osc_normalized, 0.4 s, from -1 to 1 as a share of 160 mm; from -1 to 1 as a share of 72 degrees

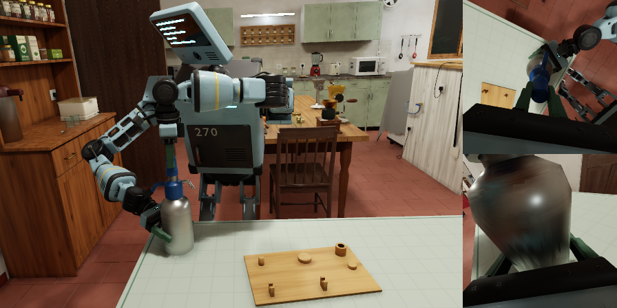R 502 -60 64, 37 88 -31, 92 -39 0, 96. L 500 -66 296, 1 -3 -100, -95 -32 0, 29. Base. Camera 1352 264 610, -94 -16 -31, -16 99 -4

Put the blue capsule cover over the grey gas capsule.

[0.000, 0.000, 0.000, 0.000, 0.000, 0.000, -0.45, 0.004, -0.001, -0.002, 0.000, -0.003, -0.686, 0.70, 0.000, 0.000, 0.000]
